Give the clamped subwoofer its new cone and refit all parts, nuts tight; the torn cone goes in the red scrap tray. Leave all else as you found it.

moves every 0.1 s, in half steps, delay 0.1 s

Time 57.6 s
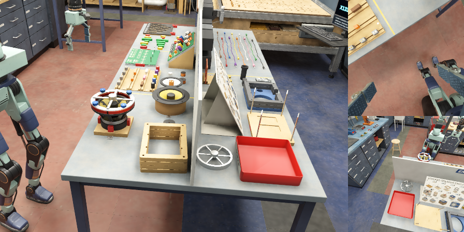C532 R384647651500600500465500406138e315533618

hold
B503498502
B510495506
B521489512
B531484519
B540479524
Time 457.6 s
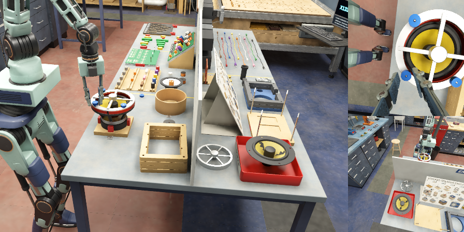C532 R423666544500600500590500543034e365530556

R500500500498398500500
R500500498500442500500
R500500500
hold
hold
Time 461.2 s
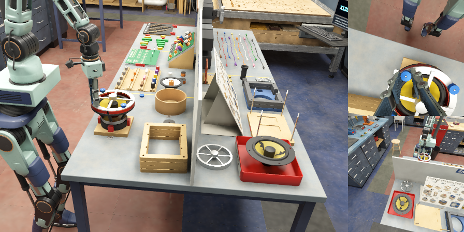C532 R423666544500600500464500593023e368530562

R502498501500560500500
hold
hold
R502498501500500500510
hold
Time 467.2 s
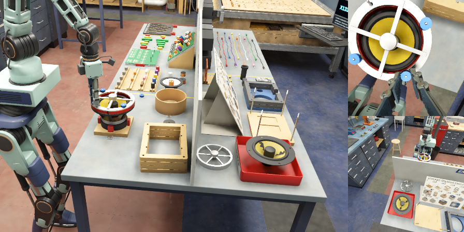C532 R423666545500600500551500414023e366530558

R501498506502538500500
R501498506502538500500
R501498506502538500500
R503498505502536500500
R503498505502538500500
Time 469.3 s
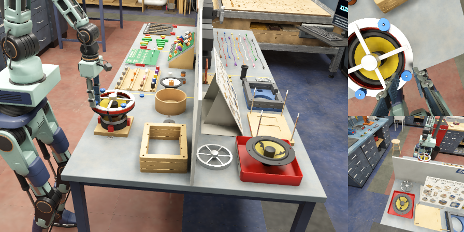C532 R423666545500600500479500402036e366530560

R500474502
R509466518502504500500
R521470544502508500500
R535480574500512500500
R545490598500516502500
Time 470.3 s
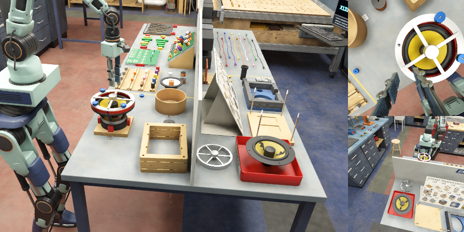C532 R441659582499600499459499409036e374531566

R554498618502518500500
R554500618502518500500
R556506618504520499500
R553524611504520499500
R549548603501520498500
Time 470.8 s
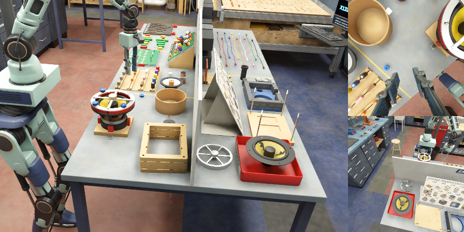C532 R456660615499600500443499417036e392539575

R542578586501518498500
R531602564501518498500
R522612538501518498500
R513606519501516498500
R506586509501512498500
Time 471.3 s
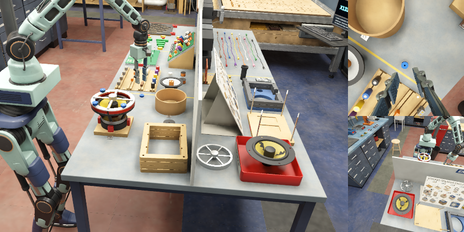C532 R464685633499600499430499428036e409556591

R504560501501510498500
R501532498
hold
R500502498
hold
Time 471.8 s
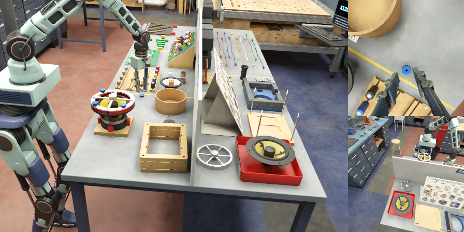C532 R465696634500600500426500433036e414563596

hold
R500508498
R500524494500502500500
R500534494
R501534498
R500524500
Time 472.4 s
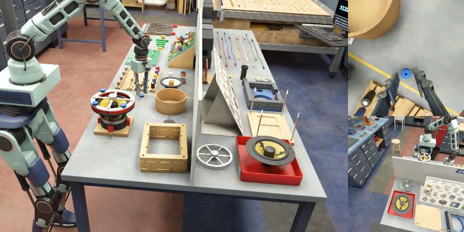C532 R465701633500600500426500433036e416566596

R500512500
hold
hold
R500500500500500500484
hold
hold
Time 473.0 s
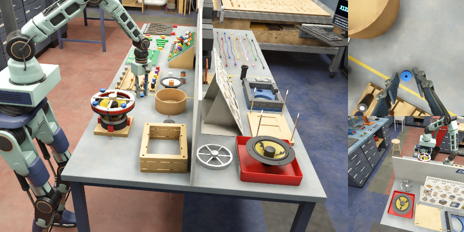C532 R465704633500600500426500433036e417568597

hold
R500496500
R500480500
R500462498500494500495e493478479
R500444498500464500500e492472467
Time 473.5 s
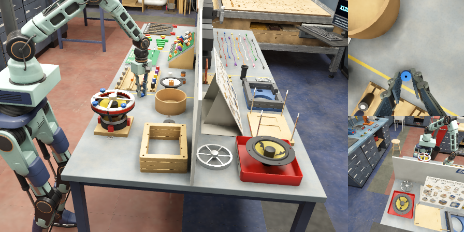C532 R465703633500600500426500433024e416567597

R499434496500434500500
R498424492500412500500
R496416484500398502500
R494414477499392502500
R492420469498392500500
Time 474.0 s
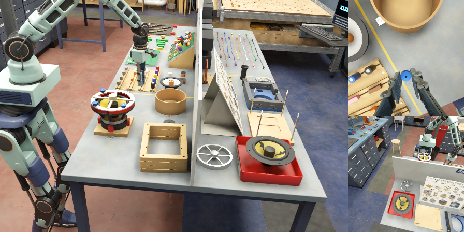C532 R465685632501600500471500404023e412557585

R489426457498392500500
R488434443498392500500
R486450429499392502500e477476423
R484464421499392502500e476482421
R483480416499392502500e475486424
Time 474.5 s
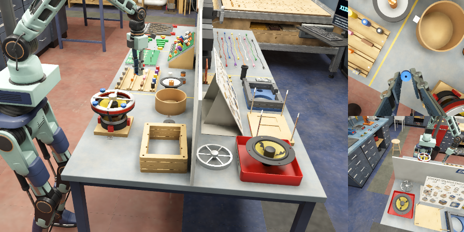C532 R462665620501600500566500425023e405548567

R480492414498392500500e476492428
R482500414498392500500
R482502412499390502500
R482502412499392502500
R480502414499394502500
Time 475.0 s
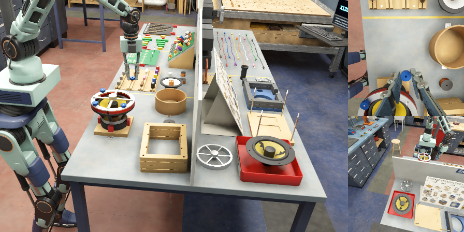C532 R457660594500600500596500528023e398545546

R482504420499400502500e475514424
R484506430498414500500e479518431
R492506451500438500500e484516452
R493506471499460502500e493512471
R497506486498480500500
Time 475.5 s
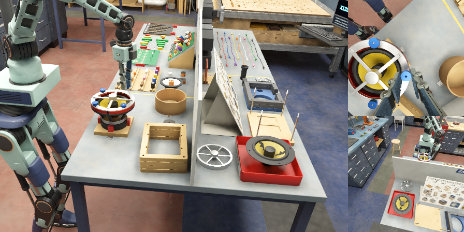C532 R453661576500600500548499588023e391549528

hold
hold
hold
R502496500
R504492499
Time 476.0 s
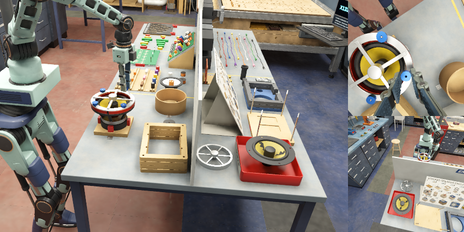C532 R452662573500600500536500593023e391550526

R508494500
R510498500
R512500499
R512500499
R510500498
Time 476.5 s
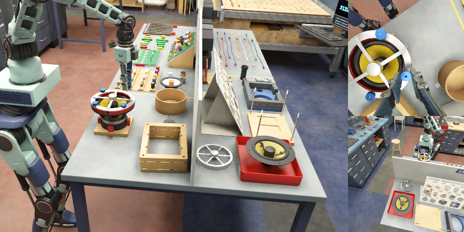C532 R454661573500600500536500593023e391550526

R506500499
R504502499
hold
R502504500
R500508500
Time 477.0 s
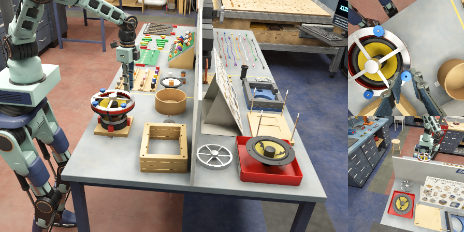C532 R456661573500600500536500593023e393551526

R500510500
R500510500
R500508500
R500510500
R500508500
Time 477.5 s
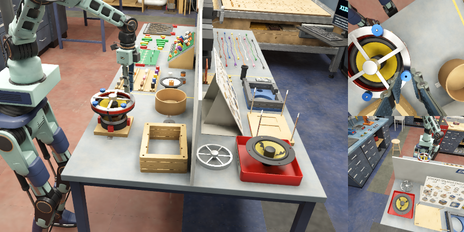C532 R456663572500600500536500593023e394552526

R500508500
R500506500
hold
hold
hold
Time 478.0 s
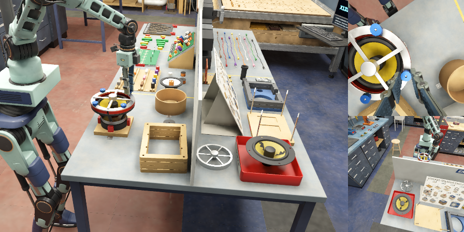C532 R456665572500600500536500593023e395552526

R502504500
R502506500
R500500500
hold
hold
hold
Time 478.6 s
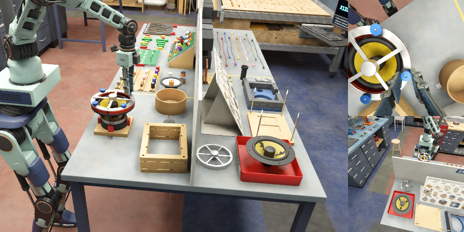C532 R456665572500600500536500593023e394552526

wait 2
R502500500500546500500
R502500500500592500500
R502500501500610498500
R502500500500612498500
R502500501500610498500
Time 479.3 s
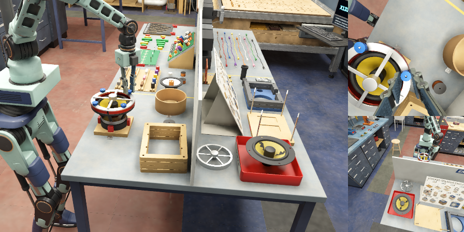C532 R456666572500600500579500561023e393548532

R502500501500610498500
R502500501500610498500e492482535
R500498502500612498500
R500498502501612498500
R500498502501610498500
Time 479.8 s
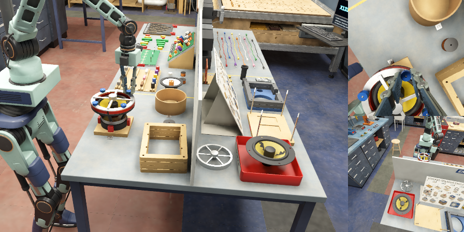C532 R456666572500600500592500462023e392542543

R500498502500610500500
R500498502500610500500
R500498502500612500500
R501498504500612500500
R501498504500610498500
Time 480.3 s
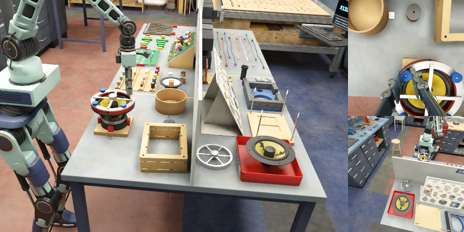C532 R456666572500600500523500403023e390539553

R501498504501610498500
R501498504502610500500e497496519
R501498504502612500500
R501498506502610500500
R501498506502610500500
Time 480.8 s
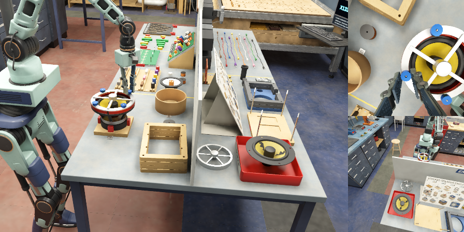C532 R456666572500600500420500440023e389538560

R503496505502610500500
R503496505502610500500
R503496505502610500500
R503496505500604500500
R504496507500564500500
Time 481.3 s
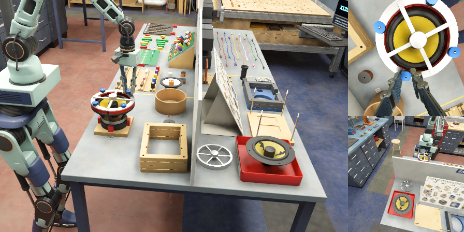C532 R456666572500600500408500538023e389537567

hold
R503496505501502498500
hold
hold
R500500500500500500500
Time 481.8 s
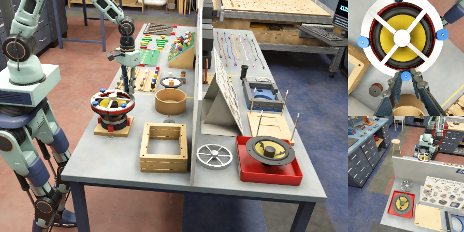C532 R456666572499600500423500563023e389537568

hold
hold
hold
R500500502500498500510
hold
hold
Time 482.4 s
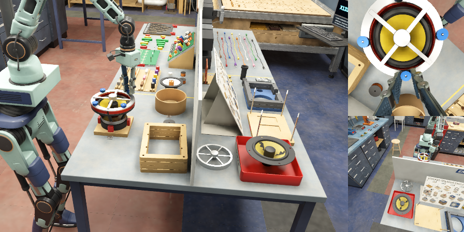C532 R456666572500600500423500563028e389537568

hold
R500500498500498500500
R500500500500460500500
R501498504500412500500
R501498504500388500500
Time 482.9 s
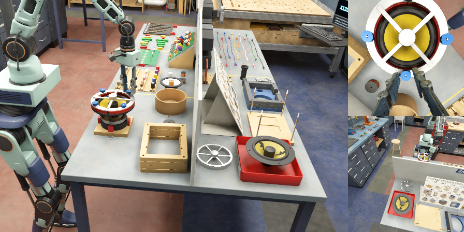C532 R456666572500600500411500545034e389537568

R500498500500384500500
R500500498500384500500
R500500500500382500500
R500502500500382500500e502504468
R500502498500382500500
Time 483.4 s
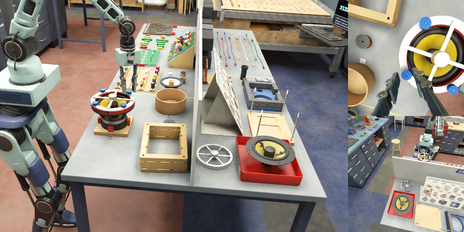C532 R456666573500600500419500441034e389538562

R500500498500384500500
R500500500500382500500
R500500498498384500500
R500500498498384500500
R498500500500384500500e503508464
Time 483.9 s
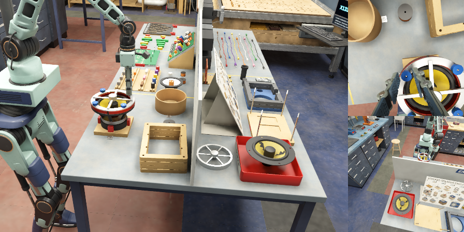C532 R456666572500600500517500401034e390539555

R498502500500382502500
R500502498500384500500
R500502498500384500500
R500500498498382500500
R500500498498384500500e508518457
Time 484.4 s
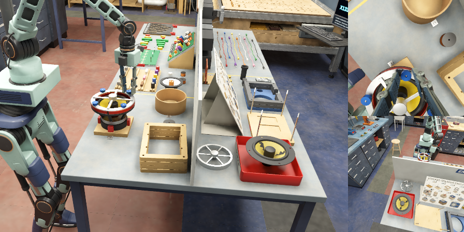C532 R456666572500600500596500471034e391541545

R500500500500384502500
R500502498500382502500
R500502500500382500500
R498500500500384500500
R498500499500384502500
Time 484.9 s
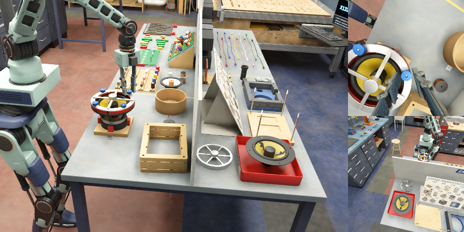C532 R456666572500600500576500565034e393547533

R500502498500382502500e510538450
R502502500500384500500
R500500500500388500500
R498500500500422500500
R500502500500470500500
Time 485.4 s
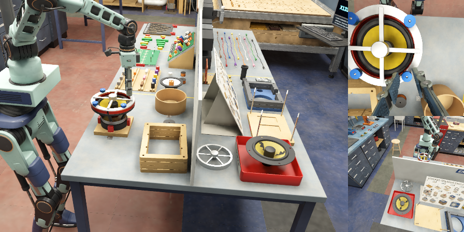C532 R456666572500600500470500595034e395556521

hold
R500500500
R500500500500500500486
hold
hold
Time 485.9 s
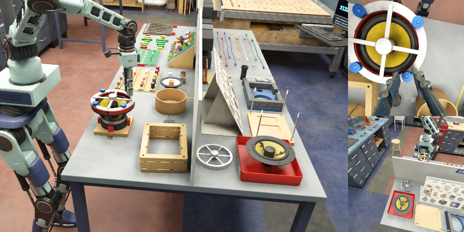C532 R456666572500600500464500593027e395557520

hold
R501500498500504500500
R500500498500540500495
R498500500500586500500e493474529
R498500500500612500500
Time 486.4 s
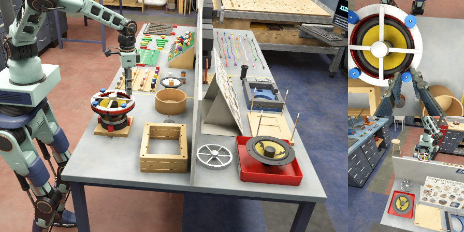C532 R456666572500600501484499599023e395556521

R498498500500618500500
R499498502498618500500
R499498502498618500500
R499498502500620498500
R501498504500618498500e494476543
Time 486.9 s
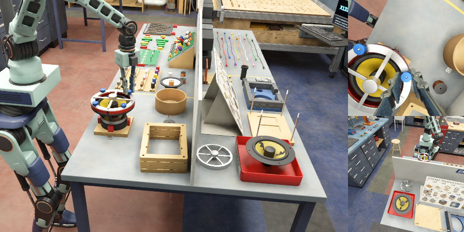C532 R456666573500600501574500567023e393547533

R501498504500616500500
R501498504500618500500
R501498504500618500500
R503496505500616500500
R503496505500616500500
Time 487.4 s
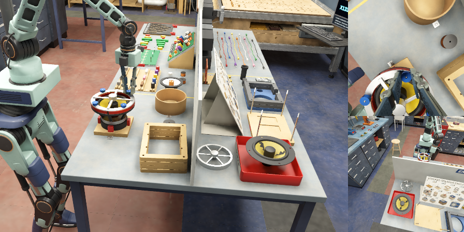C532 R456666573500600500589500454023e392542545

R503496505500618498500
R503496505501618498500
R505496505501616498500
R505496505501616498500
R505496503500616498500e496496524
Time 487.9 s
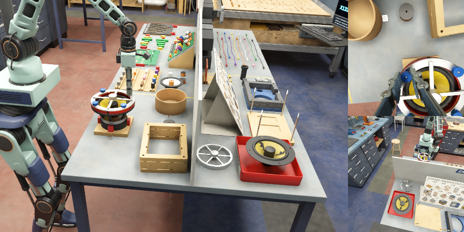C532 R456666572499600500498500400023e391539555

R505496503500616498500
R505496503501618498500
R505496503501616498500
R505496503501616498500
R505496503501616498500
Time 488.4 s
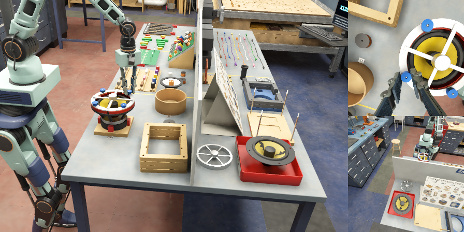C532 R456667572499600500410499456023e390538561

R503496503501618498500
R503496503500618498500
R503494503500616498500
R503496503501616498500
R503496503502614500500
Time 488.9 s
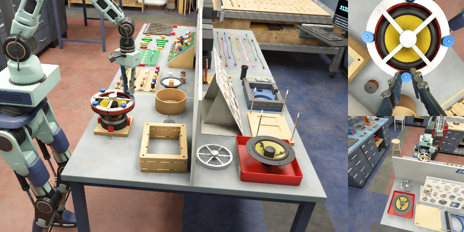C532 R455667571499600500421500561023e389538568

R503496503500578500500
R503494503500530500500
hold
hold
R503494503501498498510
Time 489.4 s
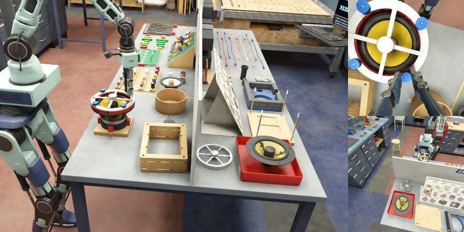C532 R455667572499600500457500590023e389538572

hold
hold
R500500500500500500500
R500502498500482500500
R500502498498436500500e503500481
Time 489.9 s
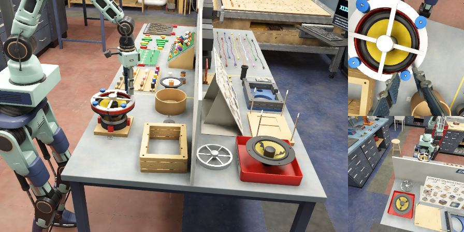C532 R456666572500600500456500590033e388537572

R500500500498398500500
R500500500500384500500
R500500500500382500500
R500500498500382500500
R500500500500382500500
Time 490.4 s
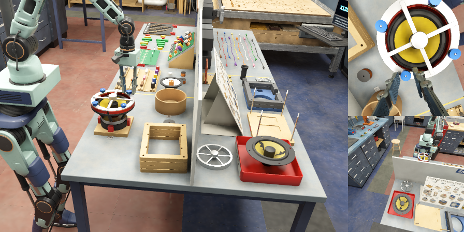C532 R456666572500600500403500525033e389537566

R500500500500382500500
R500500500500382498500
R500500500500382500500e500504469
R500500498498382500500
R500502498498384500500
